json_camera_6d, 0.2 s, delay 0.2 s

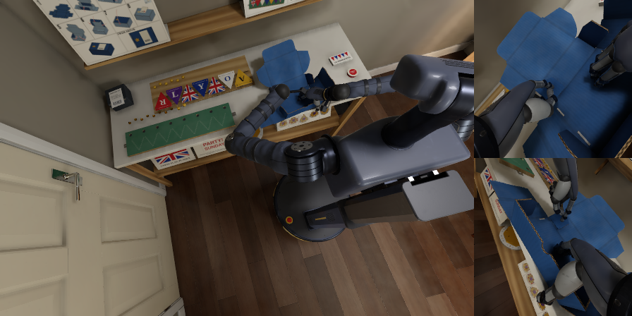R 391 -292 1160, 7 28 96, -78 -58 22, 96, tips 16 -8 123, 21 106 124, 4 107 125, -12 107 122, -28 104 103. L 229 -314 1157, 10 38 92, 4 92 -38, 0, tips 32 -78 94, 30 -110 121, 6 -40 64, -10 -37 58, -22 -38 54. Base. Camera 1806, -10 -31 -94
{"right": {"position": [0.391, -0.292, 1.160], "rotation": [-0.621, 0.764, -0.178, -0.781, -0.583, 0.223], "gripper": 0.096, "thumb": [0.016, -0.008, 0.123], "index": [0.021, 0.106, 0.124], "middle": [0.004, 0.107, 0.125], "ring": [-0.012, 0.107, 0.122], "little": [-0.028, 0.104, 0.103]}, "left": {"position": [0.229, -0.314, 1.157], "rotation": [0.994, -0.073, -0.083, 0.036, 0.923, -0.383], "gripper": 0.000, "thumb": [0.032, -0.078, 0.094], "index": [0.030, -0.110, 0.121], "middle": [0.006, -0.040, 0.064], "ring": [-0.010, -0.037, 0.058], "little": [-0.022, -0.038, 0.054]}, "base": [0.000, 0.000, 0.000]}

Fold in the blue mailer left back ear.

{"right": {"position": [0.396, -0.287, 1.170], "rotation": [-0.624, 0.760, -0.185, -0.775, -0.570, 0.273], "gripper": 0.084, "thumb": [0.015, -0.008, 0.124], "index": [0.021, 0.106, 0.124], "middle": [0.004, 0.096, 0.128], "ring": [-0.013, 0.107, 0.122], "little": [-0.028, 0.105, 0.102]}, "left": {"position": [0.229, -0.270, 1.107], "rotation": [0.973, -0.160, -0.165, 0.084, 0.915, -0.394], "gripper": 0.000, "thumb": [0.033, -0.078, 0.094], "index": [0.030, -0.111, 0.121], "middle": [0.006, -0.040, 0.064], "ring": [-0.010, -0.037, 0.058], "little": [-0.022, -0.038, 0.054]}, "base": [0.000, 0.000, 0.000]}
